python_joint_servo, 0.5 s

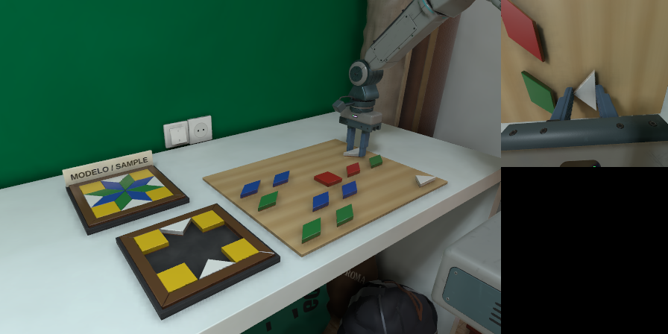R joints 30 58 19 82 -24 45 -92, 627 -188 26, -1 0 -100, 100 1 -1, 34. Torso joints 480. Base. Camera 13 617 418, 75 -52 -42, -57 -82 0
arm.servo_j([0.526, 1.011, 0.334, 1.429, -0.416, 0.779, -1.614])
arm.gripper.move(0.034)
torso.move(0.480)
base.move(0.000, 0.000, 0.000)

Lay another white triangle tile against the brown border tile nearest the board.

arm.servo_j([0.517, 0.969, 0.337, 1.460, -0.404, 0.789, -1.586])
arm.gripper.move(0.031)
